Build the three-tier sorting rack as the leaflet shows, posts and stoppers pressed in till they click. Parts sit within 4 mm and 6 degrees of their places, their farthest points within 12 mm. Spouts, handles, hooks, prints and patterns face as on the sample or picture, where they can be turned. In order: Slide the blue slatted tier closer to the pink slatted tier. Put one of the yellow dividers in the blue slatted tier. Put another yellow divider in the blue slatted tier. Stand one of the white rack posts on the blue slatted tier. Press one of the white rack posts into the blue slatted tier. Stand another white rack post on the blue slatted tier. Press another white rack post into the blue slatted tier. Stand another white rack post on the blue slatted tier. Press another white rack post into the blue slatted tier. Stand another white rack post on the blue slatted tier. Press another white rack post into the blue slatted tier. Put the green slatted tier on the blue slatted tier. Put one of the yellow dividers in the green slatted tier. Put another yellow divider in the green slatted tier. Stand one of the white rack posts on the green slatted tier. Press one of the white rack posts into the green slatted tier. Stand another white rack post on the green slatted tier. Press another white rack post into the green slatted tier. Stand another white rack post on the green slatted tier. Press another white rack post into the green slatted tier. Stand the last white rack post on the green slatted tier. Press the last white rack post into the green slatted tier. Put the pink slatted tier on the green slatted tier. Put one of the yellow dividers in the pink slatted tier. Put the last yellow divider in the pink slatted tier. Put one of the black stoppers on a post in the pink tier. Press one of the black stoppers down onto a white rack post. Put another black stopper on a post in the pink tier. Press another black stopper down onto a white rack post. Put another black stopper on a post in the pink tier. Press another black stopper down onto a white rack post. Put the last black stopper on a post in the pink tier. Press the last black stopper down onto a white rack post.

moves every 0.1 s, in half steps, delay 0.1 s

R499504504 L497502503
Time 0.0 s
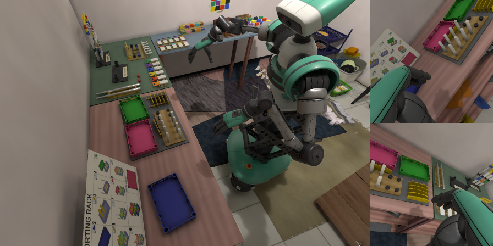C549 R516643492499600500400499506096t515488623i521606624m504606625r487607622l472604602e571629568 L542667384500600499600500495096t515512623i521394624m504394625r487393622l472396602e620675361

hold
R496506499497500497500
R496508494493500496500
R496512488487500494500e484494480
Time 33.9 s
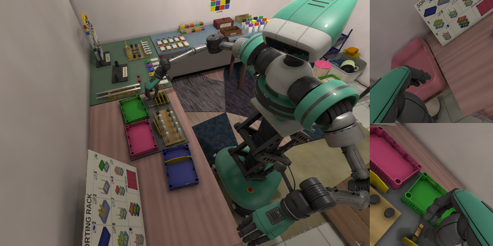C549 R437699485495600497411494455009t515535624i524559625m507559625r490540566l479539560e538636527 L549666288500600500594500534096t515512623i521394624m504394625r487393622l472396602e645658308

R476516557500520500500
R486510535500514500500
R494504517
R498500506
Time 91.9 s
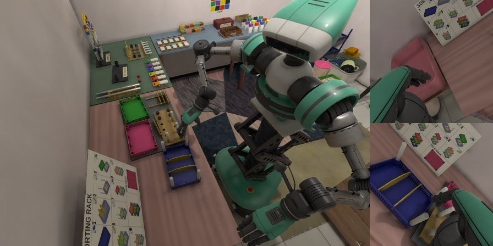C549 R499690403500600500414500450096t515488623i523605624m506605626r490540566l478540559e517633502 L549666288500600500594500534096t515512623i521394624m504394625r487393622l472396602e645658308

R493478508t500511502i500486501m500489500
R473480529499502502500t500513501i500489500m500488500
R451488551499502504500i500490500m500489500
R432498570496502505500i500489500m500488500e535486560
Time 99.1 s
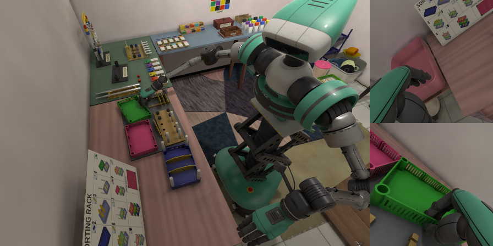C549 R420717482466592483416462460000t513542624i527551625m506555625r490541557l480539554e532649516 L549666288500600500594500534096t515512623i521394624m504394625r487393622l472396602e645658308

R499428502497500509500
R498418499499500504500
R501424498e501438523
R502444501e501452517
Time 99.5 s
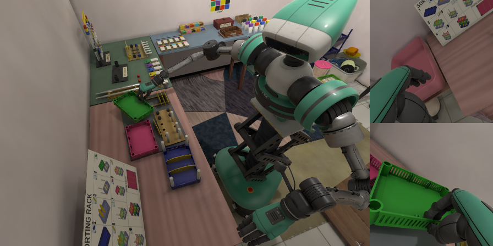C549 R420705483462591482418458461000t508544623i526548624m506557626r490541557l480539554e533643521 L549666288500600500594500534096t515512623i521394624m504394625r487393622l472396602e645658308

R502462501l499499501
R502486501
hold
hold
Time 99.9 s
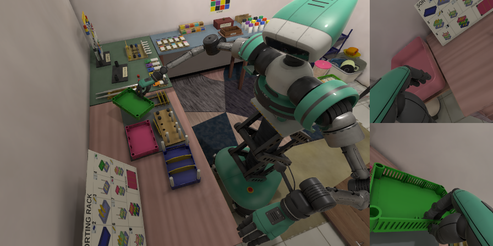C549 R420698483462591482418458461000t507544623i526547624m506557627r490541557l478538555e534636524 L549666288500600500594500534096t515512623i521394624m504394625r487393622l472396602e645658308

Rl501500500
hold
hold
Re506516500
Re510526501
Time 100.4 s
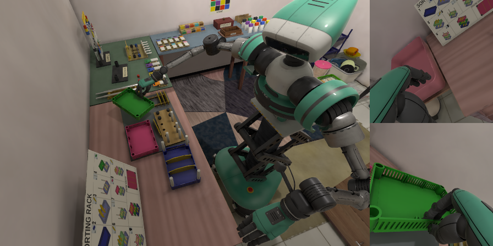C549 R420698483462591482418458461000t507544623i526547624m506557627r490541557l479538554e534636524 L549666288500600500594500534096t515512623i521394624m504394625r487393622l472396602e645658308

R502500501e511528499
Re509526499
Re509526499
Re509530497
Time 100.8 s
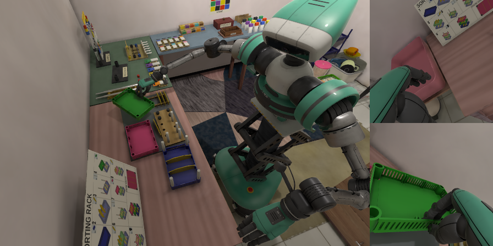C549 R420698483462591482418458461000t507544623i526547624m506557627r490541557l479538554e535641523 L549666288500600500594500534096t515512623i521394624m504394625r487393622l472396602e645658308

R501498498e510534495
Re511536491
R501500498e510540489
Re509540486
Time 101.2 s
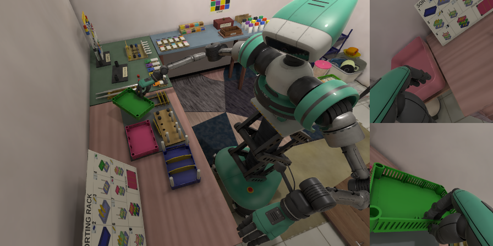C549 R420698483462591482418458461000t507544623i526547624m506557627r490541557l479538554e538648522 L549666288500600500594500534096t515512623i521394624m504394625r487393622l472396602e645658308

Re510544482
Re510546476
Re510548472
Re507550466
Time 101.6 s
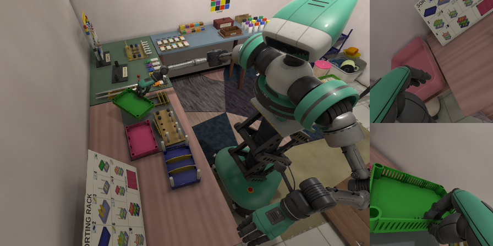C549 R420698483462591482418458461000t507544623i526547624m506557627r490541557l479538554e539657519 L549666288500600500594500534096t515512623i521394624m504394625r487393622l472396602e645658308

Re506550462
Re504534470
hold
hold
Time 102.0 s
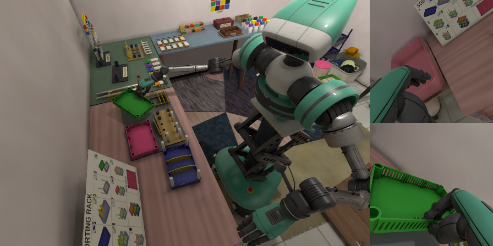C549 R420698483462591482418458461000t507544623i526547624m506557627r490541557l479538554e541666512 L549666288500600500594500534096t515512623i521394624m504394625r487393622l472396602e645658308

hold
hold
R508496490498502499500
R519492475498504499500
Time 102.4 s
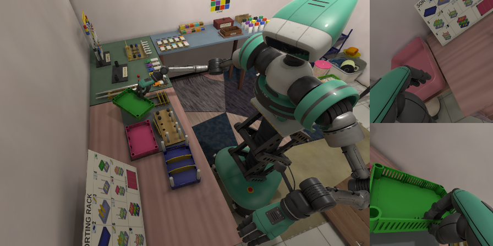C549 R420698483462591482418458461000t507544623i526547624m506557627r490541557l479538554e541666512 L549666288500600500594500534096t515512623i521394624m504394625r487393622l472396602e645658308

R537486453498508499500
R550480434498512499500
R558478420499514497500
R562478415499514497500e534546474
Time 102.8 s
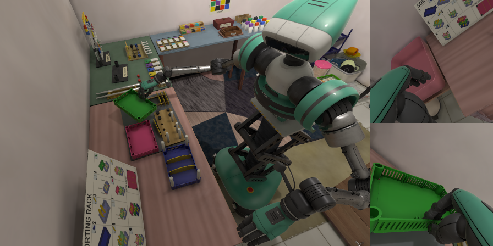C549 R428695472461591484415458467000t507544623i526547624m506557627r490541557l479538554e548670513 L549666288500600500594500534096t515512623i521394624m504394625r487393622l472396602e645658308

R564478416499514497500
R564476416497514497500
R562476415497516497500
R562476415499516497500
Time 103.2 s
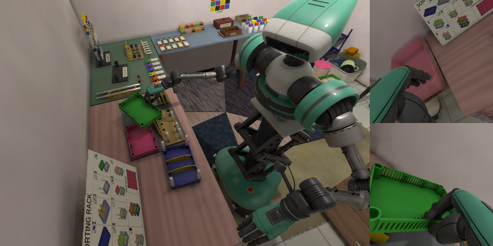C549 R440691457462591486412459475000t507544622i526547624m506557627r490541557l479538554e553678507 L549666288500600500594500534096t515512623i521394624m504394625r487393622l472396602e645658308

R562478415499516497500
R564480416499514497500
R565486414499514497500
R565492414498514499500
